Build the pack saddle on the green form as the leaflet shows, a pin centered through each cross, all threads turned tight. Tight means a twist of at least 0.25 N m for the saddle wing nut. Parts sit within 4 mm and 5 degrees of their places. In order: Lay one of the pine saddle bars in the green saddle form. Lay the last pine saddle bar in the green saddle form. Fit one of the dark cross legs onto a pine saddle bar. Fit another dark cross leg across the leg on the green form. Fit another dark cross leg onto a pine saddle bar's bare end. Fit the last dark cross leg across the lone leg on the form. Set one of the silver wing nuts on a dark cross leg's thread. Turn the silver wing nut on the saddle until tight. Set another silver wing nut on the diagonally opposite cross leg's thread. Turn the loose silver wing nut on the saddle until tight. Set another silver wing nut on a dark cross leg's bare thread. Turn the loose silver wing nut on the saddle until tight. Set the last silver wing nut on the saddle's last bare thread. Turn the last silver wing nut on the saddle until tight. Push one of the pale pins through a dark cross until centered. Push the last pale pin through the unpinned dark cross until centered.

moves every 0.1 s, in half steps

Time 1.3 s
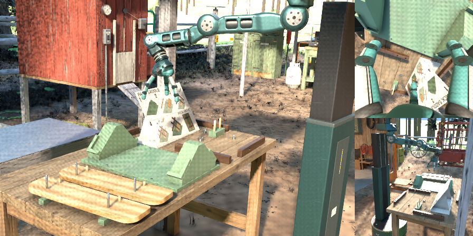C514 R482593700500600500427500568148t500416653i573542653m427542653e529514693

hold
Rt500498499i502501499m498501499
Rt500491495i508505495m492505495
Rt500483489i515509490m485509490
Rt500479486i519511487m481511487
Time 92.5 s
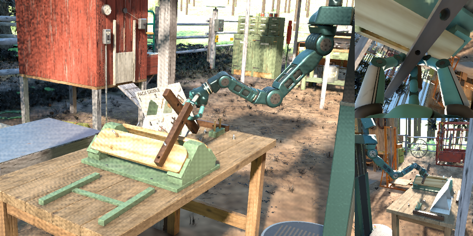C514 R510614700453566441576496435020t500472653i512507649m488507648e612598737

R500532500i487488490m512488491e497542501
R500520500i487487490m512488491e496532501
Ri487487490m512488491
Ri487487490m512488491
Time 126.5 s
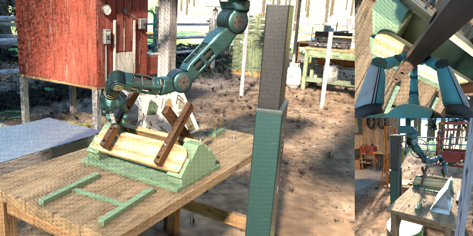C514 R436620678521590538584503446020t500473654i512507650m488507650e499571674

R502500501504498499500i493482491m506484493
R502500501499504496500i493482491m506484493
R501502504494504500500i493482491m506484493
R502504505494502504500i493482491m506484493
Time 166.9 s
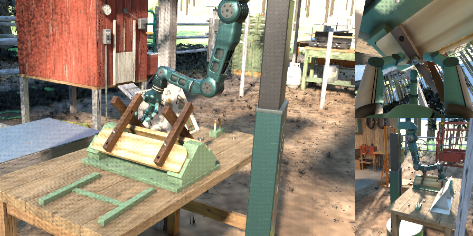C514 R459625727459569441506438422046t500469653i528516652m473516652e537582710

R499464491509486512500
R492460480514480515500
R493464478514480515500
R492482480512480515500
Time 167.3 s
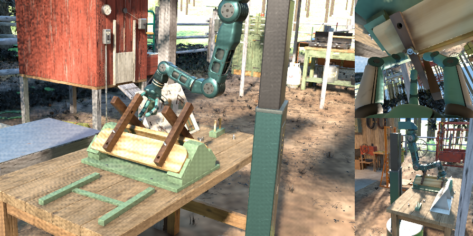C514 R458617724459571442520445419046t500469653i528516652m473516652e539583708

R491508478511480517500
R495528485510478519500
R506532502512478519500
R518528515512478519500
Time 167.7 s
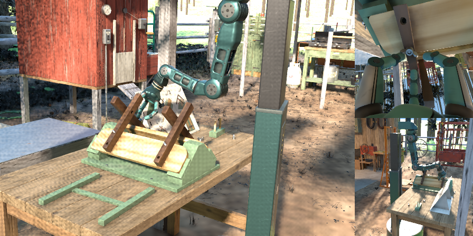C514 R457620721460570441537454419046t500469653i528516652m473516652e542584706

R529526513512480519500
R534524506513480517500
R537518496513478517500
R535504498513478517500
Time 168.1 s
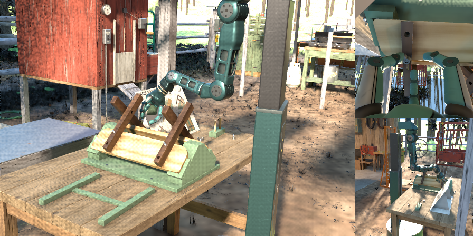C514 R462625723459570442554467423047t500468653i528516652m473516652e548584703

R529488508513478517500
R518472502513478517500t500503499
R508460477512478519500t500504499
R498470459510482514500t500501499
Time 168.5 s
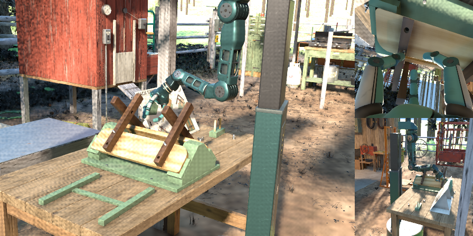C514 R467622723459571442569482430046t500468653i528516652m473516652e552585700

R489498460
R478514477499498502500t500499500
R468510501
R465504521
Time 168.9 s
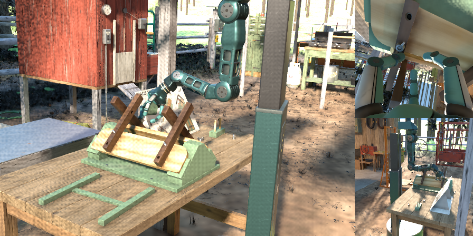C514 R464621717459570442574487434046t500469652i528516652m473516652e552585700

R473510533
R488522534
R506528530t500495502
R524528517
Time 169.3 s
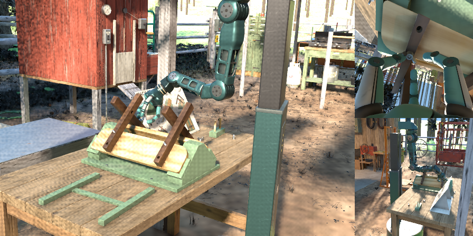C514 R460624723459570441574487434046t500470652i528516652m473516652e548584703

R535522502t500497501
R537506498
R529486508
R515466501t500503499
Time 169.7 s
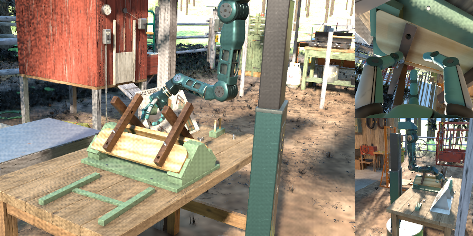C514 R466626724459570442574488434049t500464654i528516652m473516652e551585701

R503454473t500505499
R493466455
R487494459
R478512477
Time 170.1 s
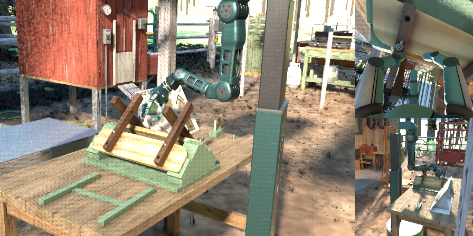C514 R466620718459570442574487434046t500469653i528516652m473516652e554585699

R468508501
R465504521
R471510532
R488522534t500495501
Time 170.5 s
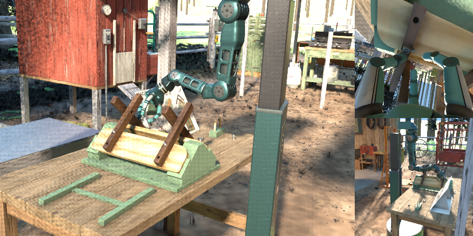C514 R461622720459570441574487434043t500473651i528516652m473516652e549584702

R504530529t500494501
R523530519t500494501
R535522502t500496501
R539506499
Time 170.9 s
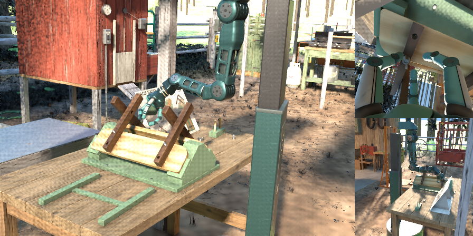C514 R463627724459570441574487434049t500465653i528516652m473516652e550584702

R529486508t500501500
R515466501t500503499
R501452473t500505499
R493466455
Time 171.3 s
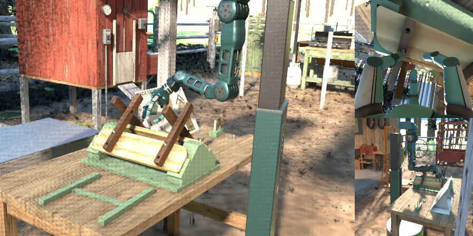C514 R467621722459570442574487433048t500466653i528516652m473516652e552585700

R487496459
R478514477
R468508501
R465502521
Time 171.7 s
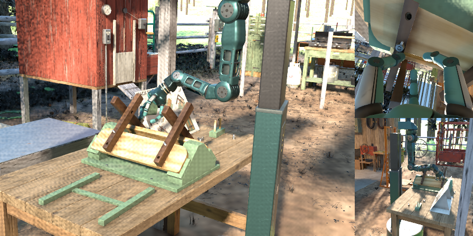C514 R463621717459570441574487434045t500471652i528516652m473516652e552585700

R471510532
R487522536t500496501
R506530532t500495501
R524528517t500495501
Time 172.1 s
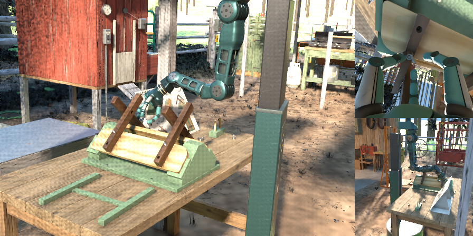C514 R460624722459570441574487434045t500471652i528516652m473516652e548584703

R536522500
R537506498
R529486508
R515464501t500503500
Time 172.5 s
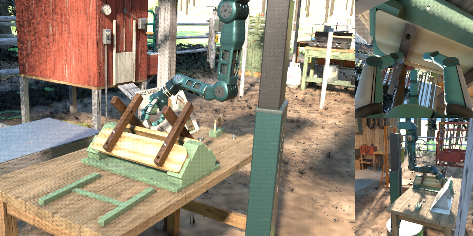C514 R467626724459570442574488433049t500464653i528516652m473516652e551585701

R503454473t500504499
R493466455
R485496459
R478512479t500501500
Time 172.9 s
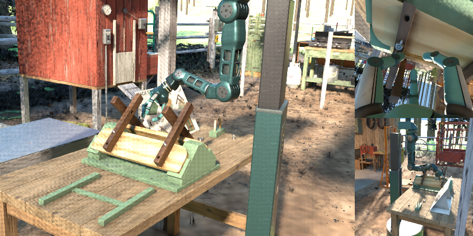C514 R466620718459570442574487434047t500468652i528516652m473516652e554585698

R468508501
R465504521
R471510532
R488522534t500496501
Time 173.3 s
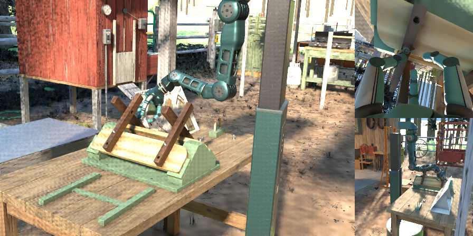C514 R460622720459570441574487434044t500473651i528516652m473516652e549584702

R506530530t500494501
R524530517t500494501
R535522502t500496501
R534512493
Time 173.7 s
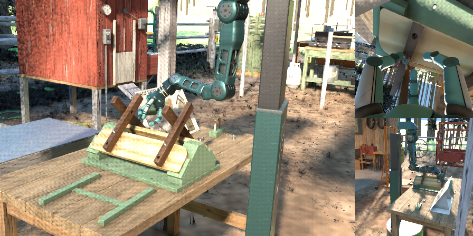C514 R462626723459570441574488434048t500466653i528516652m473516652e550584702

Rt500502500
Rt500504500
Rt500505499
Rt500506499
